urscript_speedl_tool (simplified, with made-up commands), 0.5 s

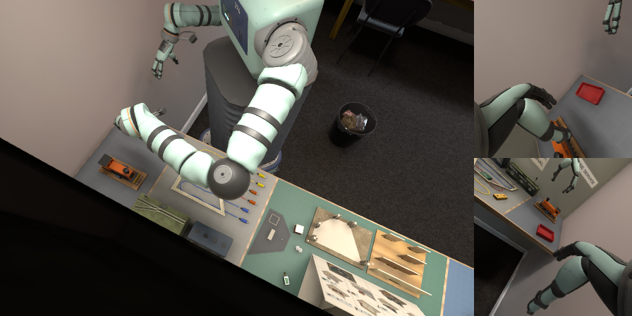R -229 808 727, 0 100 0, -65 0 -76, 81, tips 13 -10 103, 18 89 104, 3 90 105. L -293 745 404, 0 100 0, 86 0 -51, 50, tips 13 -8 105, 18 -70 105, 4 -71 105. Base. Camera 932, 5 92 40, 100 -6 0

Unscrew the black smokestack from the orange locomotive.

right: speedl(in_tool([-0.001, 0.002, 0.001, 0.00, 0.00, 0.00]), a=5)
right: rq_move(0)
right: set_thumb([0.000, 0.000, 0.000])
right: set_index([0.000, 0.000, 0.000])
right: set_middle([0.000, 0.000, 0.000])
left: speedl(in_tool([-0.102, 0.012, 0.046, -0.02, 0.00, 0.54]), a=5)
left: rq_move(158)
left: set_thumb([0.000, -0.019, -0.003])
left: set_index([0.000, 0.016, -0.001])
left: set_middle([0.000, 0.012, -0.002])
set_base([-0.001, 0.001, 0.000])
